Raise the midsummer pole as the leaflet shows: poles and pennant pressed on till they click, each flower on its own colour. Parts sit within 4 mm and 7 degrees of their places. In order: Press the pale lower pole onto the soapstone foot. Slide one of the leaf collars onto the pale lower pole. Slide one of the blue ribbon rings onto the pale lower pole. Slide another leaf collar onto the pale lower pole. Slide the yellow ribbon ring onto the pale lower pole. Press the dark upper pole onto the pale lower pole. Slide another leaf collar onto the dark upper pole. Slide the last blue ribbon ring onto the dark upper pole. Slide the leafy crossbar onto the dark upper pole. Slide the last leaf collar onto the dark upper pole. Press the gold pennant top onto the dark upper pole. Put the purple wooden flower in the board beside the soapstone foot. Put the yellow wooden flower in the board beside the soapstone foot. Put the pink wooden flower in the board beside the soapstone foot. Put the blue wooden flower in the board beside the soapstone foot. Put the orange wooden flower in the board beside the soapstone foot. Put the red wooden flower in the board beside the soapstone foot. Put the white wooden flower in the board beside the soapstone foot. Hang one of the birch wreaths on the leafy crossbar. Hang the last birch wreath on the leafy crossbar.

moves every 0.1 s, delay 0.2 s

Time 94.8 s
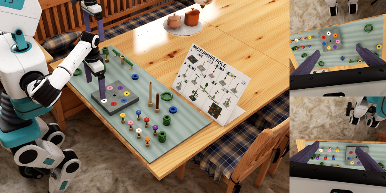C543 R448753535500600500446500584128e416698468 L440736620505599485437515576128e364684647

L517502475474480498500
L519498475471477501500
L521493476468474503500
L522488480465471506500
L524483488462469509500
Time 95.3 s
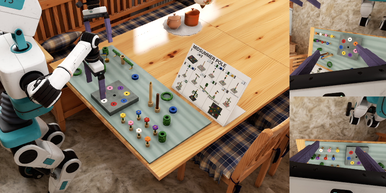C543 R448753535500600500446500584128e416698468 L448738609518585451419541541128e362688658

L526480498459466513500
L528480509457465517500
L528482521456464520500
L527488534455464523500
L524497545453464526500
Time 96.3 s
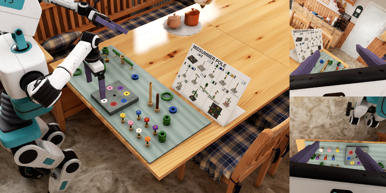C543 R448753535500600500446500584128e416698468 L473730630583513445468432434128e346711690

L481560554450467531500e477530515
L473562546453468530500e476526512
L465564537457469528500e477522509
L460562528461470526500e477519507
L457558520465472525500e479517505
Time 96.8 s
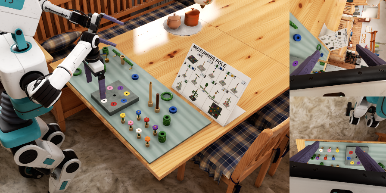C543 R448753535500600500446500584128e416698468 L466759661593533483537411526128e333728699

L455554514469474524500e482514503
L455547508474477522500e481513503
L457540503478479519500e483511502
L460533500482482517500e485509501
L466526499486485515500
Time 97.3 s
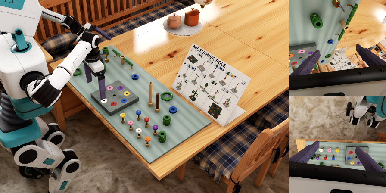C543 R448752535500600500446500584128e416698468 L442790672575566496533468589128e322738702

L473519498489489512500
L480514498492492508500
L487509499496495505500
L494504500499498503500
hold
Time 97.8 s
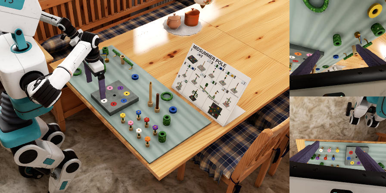C543 R448753535500600500446500584128e416698468 L425803671559581494512498599128e315741702

hold
hold
R500500502501501500500
R499501505504503501500
R497502509507505503500e499505496
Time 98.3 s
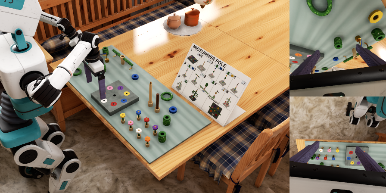C543 R448753535500600500446500584128e416698468 L423804671557582494510500599128e315741702

R496501513510508505500e498505495
R496500518513511506500e498508493
R496498523516514508500e499511492
R496495528518516510500e499513491
R497490532521519513500e499515489
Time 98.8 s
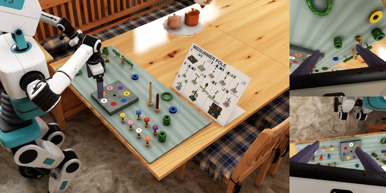C543 R446753544492597522463477590128e415702465 L424804671557582494511500599128e315741702

R499485535524521516500e499518488
R502479536526523519500e500520488
R507471537527525523500e501523488
R512463536528526527500e502524489
R519457533529527532500
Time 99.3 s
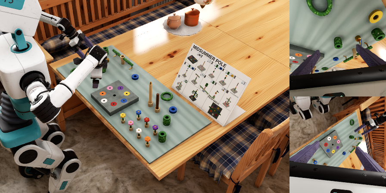C543 R446743563482572567515435574128e415711459 L424804671557582494511500599128e315741702

R528452527530527537500
R537450520530526542500
R546452513530524546500e511531496
R555458506530522550500e513532498
R564468500530520554500e514528501
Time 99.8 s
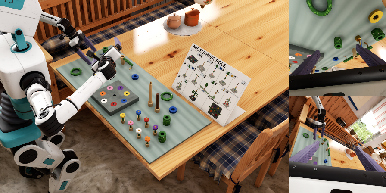C543 R463717576493514599586451513128e419726455 L423804671557582494511500599128e315741702

R570482496529518558500e516527504
R572497496528515561500e519526507
R569512501528510561500e523524511
R559524511525506559500e527522517
R546536524521502556500
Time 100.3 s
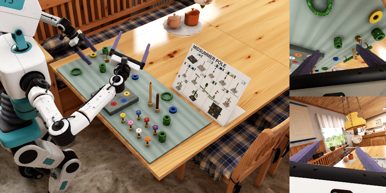C543 R496710575530477593586549485128e426738457 L423804671557582494510500599128e315741702

R533545534517500555500
R521554543512498554500 L500500500
R507559550507497554500e529500529
R493565552502497555500e528500532
R478568551497498556500e527495534
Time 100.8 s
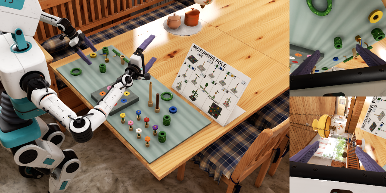C543 R515737595550498587487599510128e444747472 L424804671557582494510500599128e315741702

R466565545493500556500e525487535
R460559532489504552500e520482533 Le500499499
R467546511487509544500e513482525
R485530490487515534500e507484516
R498518478489520526500e503488508
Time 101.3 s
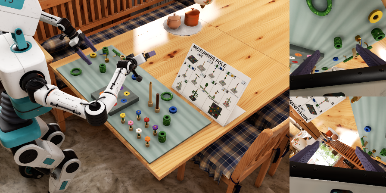C543 R500768615531548582414550503128e454742487 L424804671557582494510500599128e315741702

R504512474490522521500e502492506
R506508473491522517500
R506506473492522515500
R504504474493521513500
R503502475494520511500
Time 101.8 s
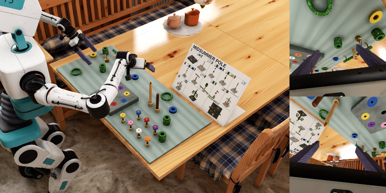C543 R500776601531576557408510537128e456736492 L424804671557582494510500599128e315741702

R503500477495520509500
R503500479495518508500
R502499481496516506500
R501499483497514505500
R501498485497511504500
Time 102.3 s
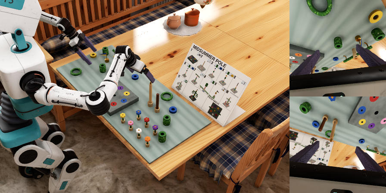C543 R502777590534586539424501565128e456733493 L424804671557582494510500599128e315741702

R501498489497509503500
R500499493498506502500
R500500496499504501500
R500500497
hold
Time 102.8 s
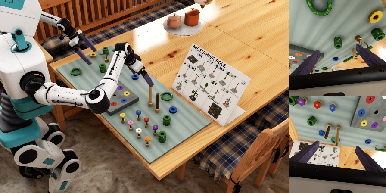C543 R502776584535589529436500577128e456731494 L424804671557582494510500599128e315741702

hold
R503508503500500500460
R507519507500500500460
R513534511500500500460
R517544513
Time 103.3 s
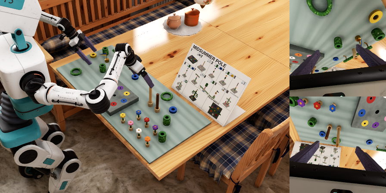C543 R503780585535589528437500578128e457732495 L423804671557582494510500599128e315741702

R518548514500500500460
R517545514501500500460
R513534510501500499460
R508521506500500499460
R504511504500500499460
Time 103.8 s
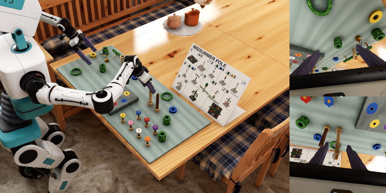C543 R512803591535589528437500578044e460741502 L424804671557582494510500599128e315741702

R503506502500500499477
R501505500
R501505500
hold
hold
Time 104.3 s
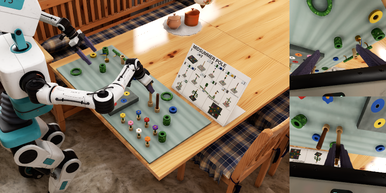C543 R513805593536589529437500578014e461742504 L423804671557582494511500599128e315741702

R500496499e500493501 L505506500
R500487499e500490501 L510512499500500500460
R500478500 L515520498500500500460
R497476501500499501500 L518524497500500500460
R487479503500498501500 L514522498
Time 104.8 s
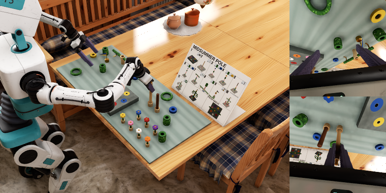C543 R513800593536589529437500578014e461739504 L427809671557582494511500599128e320742702

R475481505500497500500 L508514500500500499460
R460484508500494499500 L503506500500500499466
R450487511500492500500
R446491513500491501500
R445494514500491501500
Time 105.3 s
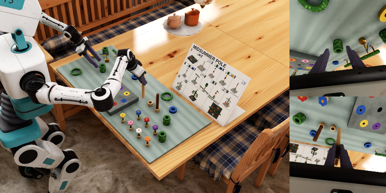C543 R500791595534589531432501573014e460736502 L432816670557582494511500599060e325745702

R445497515500491501500e501494506
R446500515500491501500e502494508
R451504514500493501500e503497512
R460508512500495500500e503498513
R475510508
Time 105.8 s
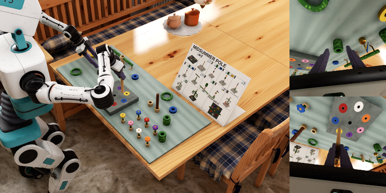C543 R470789603528589536421500561014e460733503 L432816670557582494511500599060e325745702

R488509504
R496506501
hold
hold
hold
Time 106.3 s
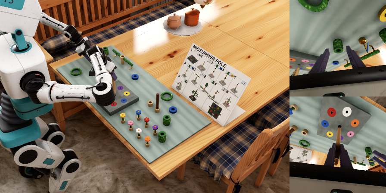C543 R461793605527589537419500559014e461734508 L432816670557582494511500599060e325745702

R500505500
R500512500
R500519500
R501523500
R500520500
R500513501
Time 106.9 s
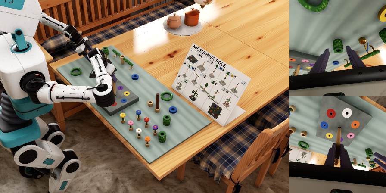C543 R461798606527589537419500559014e461736508 L432816670557582494511500599060e325745702

R500510500
R501511500
R501514500
R501516501
hold
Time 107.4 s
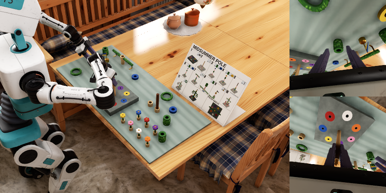C543 R461803605528588538419500559014e461739508 L431816670557582494511500599060e325745702

R501516500
hold
hold
R501507500
R501499500
R500497500
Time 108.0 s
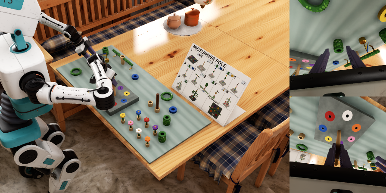C543 R461803605528588538419500559014e461740507 L431816670557582494511500599060e325745702

hold
hold
hold
R501496500499500501524 L507509500
L514518500
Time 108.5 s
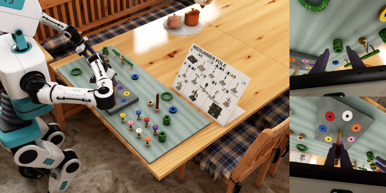C543 R461803605528588538419500559014e461740508 L432816670557582494511500599060e325745702

L516522499
R499499499 L515520499500499500471
L511514499
L507508499
L503503500
